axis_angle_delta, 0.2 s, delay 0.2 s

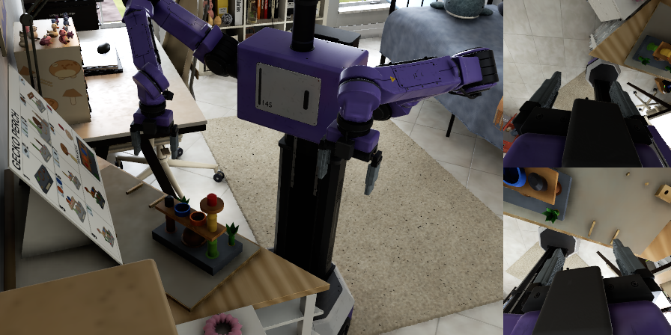R 440 -250 209, 2 0 -100, 38 -92 0, 94. L 492 308 365, -3 0 -100, -1 -100 0, 94. Base. Camera 1389 582 1006, -72 -40 -56, -51 86 3

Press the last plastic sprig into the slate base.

right position: -0.1 -0.5 0.2; rotation: -0.68 0.74 0.04 0.9
left position: 0.0 0.0 0.0
base: 0.0 0.0 0.0
